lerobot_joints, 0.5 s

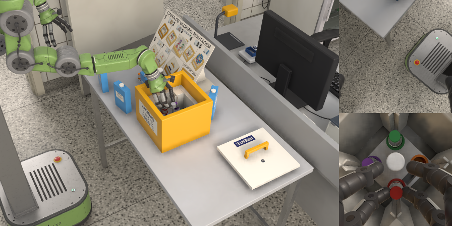R joints 15 -8 69 30 11 -82 147, 583 -388 137, 29 -30 -91, -72 -69 0, 25, tips 18 -20 146, 18 21 146, -18 14 149, -18 -13 148. L joints 29 -41 41 123 137 158 134, 317 214 228, 24 -32 -92, -78 -62 1, 126, tips 18 74 147, 18 -74 147, -18 -74 147, -18 74 147. Torso joints 792. Base. Camera -122 -1559 1355, 38 62 -68, 86 -51 1
{"right_j1.pos": 15.1, "right_j2.pos": -8.4, "right_j3.pos": 68.7, "right_j4.pos": 30.2, "right_j5.pos": 10.5, "right_j6.pos": -82.3, "right_j7.pos": 147.1, "right_grip.pos": 20, "right_thumb_x.pos": 18.4, "right_thumb_y.pos": -20.4, "right_thumb_z.pos": 146.5, "right_index_x.pos": 18.4, "right_index_y.pos": 20.6, "right_index_z.pos": 146.3, "right_middle_x.pos": -18.4, "right_middle_y.pos": 13.9, "right_middle_z.pos": 148.7, "right_ring_x.pos": -18.4, "right_ring_y.pos": -13.2, "right_ring_z.pos": 148.4, "left_j1.pos": 28.6, "left_j2.pos": -41.2, "left_j3.pos": 40.8, "left_j4.pos": 123.3, "left_j5.pos": 136.9, "left_j6.pos": 158.4, "left_j7.pos": 134.0, "left_grip.pos": 100, "left_thumb_x.pos": 18.4, "left_thumb_y.pos": 74.0, "left_thumb_z.pos": 146.6, "left_index_x.pos": 18.4, "left_index_y.pos": -74.1, "left_index_z.pos": 146.5, "left_middle_x.pos": -18.4, "left_middle_y.pos": -74.1, "left_middle_z.pos": 146.5, "left_ring_x.pos": -18.4, "left_ring_y.pos": 74.1, "left_ring_z.pos": 146.5, "t1.pos": 792.5, "forward.pos": 0.0, "left.pos": 0.0, "turn_left.pos": 0.0}

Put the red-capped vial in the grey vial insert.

{"right_j1.pos": 15.0, "right_j2.pos": -7.5, "right_j3.pos": 67.2, "right_j4.pos": 29.4, "right_j5.pos": 10.2, "right_j6.pos": -81.3, "right_j7.pos": 147.0, "right_grip.pos": 20, "right_thumb_x.pos": 18.4, "right_thumb_y.pos": -20.6, "right_thumb_z.pos": 146.5, "right_index_x.pos": 18.4, "right_index_y.pos": 21.3, "right_index_z.pos": 146.3, "right_middle_x.pos": -18.4, "right_middle_y.pos": -2.5, "right_middle_z.pos": 142.0, "right_ring_x.pos": -18.4, "right_ring_y.pos": 2.8, "right_ring_z.pos": 142.0, "left_j1.pos": 28.6, "left_j2.pos": -41.2, "left_j3.pos": 40.8, "left_j4.pos": 123.3, "left_j5.pos": 136.9, "left_j6.pos": 158.4, "left_j7.pos": 134.0, "left_grip.pos": 100, "left_thumb_x.pos": 18.4, "left_thumb_y.pos": 74.0, "left_thumb_z.pos": 146.6, "left_index_x.pos": 18.4, "left_index_y.pos": -74.1, "left_index_z.pos": 146.5, "left_middle_x.pos": -18.4, "left_middle_y.pos": -74.1, "left_middle_z.pos": 146.5, "left_ring_x.pos": -18.4, "left_ring_y.pos": 74.1, "left_ring_z.pos": 146.5, "t1.pos": 792.5, "forward.pos": -0.1, "left.pos": 0.1, "turn_left.pos": 0.0}
